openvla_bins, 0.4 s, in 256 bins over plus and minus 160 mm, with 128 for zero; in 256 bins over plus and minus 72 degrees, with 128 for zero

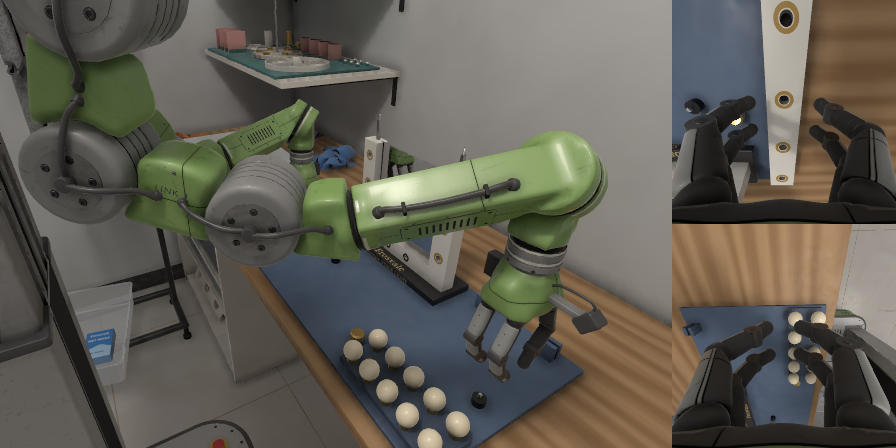R 218 172 545, -2 87 49, -85 25 -46, 22, tips 19 -19 147, 18 19 147, -18 19 147, -18 -19 146. L -89 -29 1116, -2 87 50, -52 -44 74, 64, tips 18 41 146, 18 -40 147, -18 -40 147, -18 40 146. Base. Camera 1391, 2 -87 -50

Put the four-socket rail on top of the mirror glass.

128 128 128 128 128 128 44 128 128 128 128 128 128 128 128 128 128 128 128 128 152 142 128 128 127 131 128 128 128 128 128 128 128 128 128 128 128 128 128 128 128
